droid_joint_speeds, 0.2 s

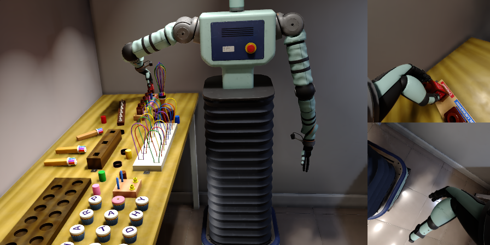R joints -11 13 0 45 34 -51 17, 55 -335 555, -67 24 -70, 64 -27 -72, 81, tips 13 -10 103, 18 89 104, 3 90 105. L joints 11 70 -22 76 106 -56 5, 415 509 912, -17 -21 -96, -99 5 16, 24, tips 13 -19 104, 18 -56 105, 3 -57 106. Torso joints 369. Base. Camera -1852 31 1588, 92 12 -37, 10 -99 -6

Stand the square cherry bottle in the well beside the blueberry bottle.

[0.00, 0.00, 0.00, 0.00, 0.00, 0.00, 0.00, 0.00, 0.000, 0.000, 0.000, 0.000, 0.000, 0.000, 0.000, 0.000, 0.000, 0.11, -0.10, -0.03, -0.20, 0.09, -0.11, -0.14, 0.88, 0.000, 0.000, 0.000, 0.000, 0.000, 0.000, 0.000, 0.000, 0.000, 0.000, 0.000, 0.000, 0.00]
